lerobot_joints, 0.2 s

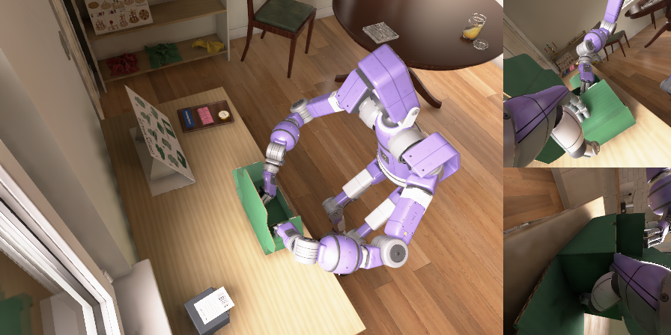R joints 53 42 -39 108 51 -43 -62, 551 -113 21, 69 -3 -72, 6 100 1, 0, tips 19 44 121, 23 55 124, 4 55 124, -12 55 121. L joints 86 35 -41 75 95 -90 -64, 555 143 126, -1 -10 -99, 5 99 -10, 46, tips 15 -16 124, 21 -77 125, 4 -77 126, -12 -78 122. Torso joints 387. Base. Camera 962 622 1377, -27 -53 -80, -90 43 3
{"right_j1.pos": 52.8, "right_j2.pos": 41.5, "right_j3.pos": -39.3, "right_j4.pos": 107.8, "right_j5.pos": 50.5, "right_j6.pos": -42.6, "right_j7.pos": -62.1, "right_grip.pos": 0, "right_thumb_x.pos": 18.7, "right_thumb_y.pos": 43.5, "right_thumb_z.pos": 121.4, "right_index_x.pos": 23.0, "right_index_y.pos": 55.4, "right_index_z.pos": 124.5, "right_middle_x.pos": 3.6, "right_middle_y.pos": 55.4, "right_middle_z.pos": 124.0, "right_ring_x.pos": -11.9, "right_ring_y.pos": 54.8, "right_ring_z.pos": 120.9, "left_j1.pos": 86.3, "left_j2.pos": 34.5, "left_j3.pos": -41.2, "left_j4.pos": 74.8, "left_j5.pos": 95.0, "left_j6.pos": -89.5, "left_j7.pos": -63.9, "left_grip.pos": 48, "left_thumb_x.pos": 15.0, "left_thumb_y.pos": -16.4, "left_thumb_z.pos": 124.0, "left_index_x.pos": 20.9, "left_index_y.pos": -76.9, "left_index_z.pos": 125.3, "left_middle_x.pos": 4.0, "left_middle_y.pos": -77.3, "left_middle_z.pos": 125.7, "left_ring_x.pos": -12.3, "left_ring_y.pos": -77.7, "left_ring_z.pos": 121.8, "t1.pos": 387.4, "forward.pos": 0.0, "left.pos": 0.0, "turn_left.pos": 0.0}

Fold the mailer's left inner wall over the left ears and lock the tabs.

{"right_j1.pos": 51.6, "right_j2.pos": 41.4, "right_j3.pos": -39.7, "right_j4.pos": 106.7, "right_j5.pos": 49.6, "right_j6.pos": -40.5, "right_j7.pos": -63.4, "right_grip.pos": 0, "right_thumb_x.pos": 19.4, "right_thumb_y.pos": 66.8, "right_thumb_z.pos": 109.2, "right_index_x.pos": 20.4, "right_index_y.pos": 40.5, "right_index_z.pos": 118.0, "right_middle_x.pos": 4.6, "right_middle_y.pos": 49.2, "right_middle_z.pos": 120.6, "right_ring_x.pos": -12.3, "right_ring_y.pos": 52.9, "right_ring_z.pos": 119.9, "left_j1.pos": 83.0, "left_j2.pos": 34.0, "left_j3.pos": -37.8, "left_j4.pos": 73.9, "left_j5.pos": 99.2, "left_j6.pos": -87.4, "left_j7.pos": -66.9, "left_grip.pos": 49, "left_thumb_x.pos": 15.1, "left_thumb_y.pos": -16.1, "left_thumb_z.pos": 124.0, "left_index_x.pos": 20.9, "left_index_y.pos": -77.0, "left_index_z.pos": 125.3, "left_middle_x.pos": 4.0, "left_middle_y.pos": -79.2, "left_middle_z.pos": 125.6, "left_ring_x.pos": -12.3, "left_ring_y.pos": -77.9, "left_ring_z.pos": 121.9, "t1.pos": 387.0, "forward.pos": 0.0, "left.pos": 0.0, "turn_left.pos": 0.0}
